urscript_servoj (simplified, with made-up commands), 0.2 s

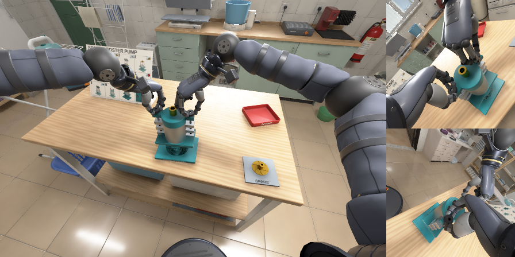R joints 92 33 -83 88 115 -70 -43, 524 -43 238, 0 0 -100, -10 100 0, 17, tips 17 29 124, 24 61 125, 7 63 125, -9 41 58, -21 40 52. L joints 113 39 -111 105 89 -47 30, 552 78 237, -1 0 -100, -77 64 0, 17, tips 16 -32 124, 25 -63 125, 5 -65 125, -10 -41 58, -21 -40 53. Torso joints 757. Base. Head -6 48. Camera 128 -9 587, 67 -7 -74, -11 -99 0
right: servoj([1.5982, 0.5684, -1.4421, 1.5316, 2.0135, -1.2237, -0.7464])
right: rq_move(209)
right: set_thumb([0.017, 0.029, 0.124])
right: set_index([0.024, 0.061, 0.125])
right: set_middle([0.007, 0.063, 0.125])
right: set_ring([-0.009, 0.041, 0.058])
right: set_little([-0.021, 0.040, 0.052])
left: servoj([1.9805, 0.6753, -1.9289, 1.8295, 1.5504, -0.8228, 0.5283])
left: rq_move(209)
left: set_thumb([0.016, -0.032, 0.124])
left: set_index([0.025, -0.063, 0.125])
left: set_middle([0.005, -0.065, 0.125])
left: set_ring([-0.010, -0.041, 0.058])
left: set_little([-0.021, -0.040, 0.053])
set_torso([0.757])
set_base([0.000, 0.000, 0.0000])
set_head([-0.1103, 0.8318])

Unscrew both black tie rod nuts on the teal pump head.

right: servoj([1.5821, 0.4574, -1.4095, 1.3389, 2.1244, -1.4516, -1.1226])
right: rq_move(248)
right: set_thumb([0.016, 0.059, 0.112])
right: set_index([0.022, 0.046, 0.119])
right: set_middle([0.005, 0.046, 0.117])
right: set_ring([-0.010, 0.041, 0.056])
left: servoj([1.9806, 0.6282, -1.9038, 1.8818, 1.3173, -0.9987, 1.0336])
left: rq_move(248)
left: set_thumb([0.019, -0.062, 0.111])
left: set_index([0.022, -0.047, 0.120])
left: set_middle([0.006, -0.051, 0.118])
left: set_ring([-0.010, -0.041, 0.057])
left: set_little([-0.021, -0.040, 0.052])
set_torso([0.755])
set_base([0.000, 0.000, 0.0006])
